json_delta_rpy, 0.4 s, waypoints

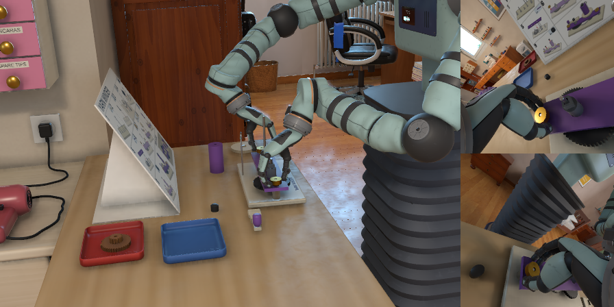R 428 -123 61, -1 0 -100, -83 56 1, 31, tips 13 17 105, 20 61 105, 5 61 105. L 439 93 60, 0 0 -100, -91 -42 0, 31, tips 13 -17 104, 20 -61 105, 6 -61 105. Base. Camera 667 1201 529, -11 -94 -34, -99 14 -6

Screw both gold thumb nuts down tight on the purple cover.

{"right": {"position": {"x": 0.5, "y": 0.3, "z": -0.8}, "rotation": {"roll": -0.3, "pitch": -0.4, "yaw": -1.0}, "grip": 0.30, "thumb": {"thumb_x": 0.0, "thumb_y": 5.0, "thumb_z": 0.0}, "index": {"index_x": 0.0, "index_y": -5.0, "index_z": 0.0}, "middle": {"middle_x": 0.0, "middle_y": -5.0, "middle_z": 0.0}}, "left": {"position": {"x": 0.1, "y": -0.4, "z": -0.4}, "rotation": {"roll": 0.0, "pitch": 0.1, "yaw": -1.0}, "grip": 0.30, "thumb": {"thumb_x": 0.0, "thumb_y": -7.0, "thumb_z": 0.0}, "index": {"index_x": 0.0, "index_y": 5.0, "index_z": 0.0}, "middle": {"middle_x": 0.0, "middle_y": 5.0, "middle_z": 0.0}}, "base": {"forward": -0.3, "left": -0.1, "turn_left": 0.0}}
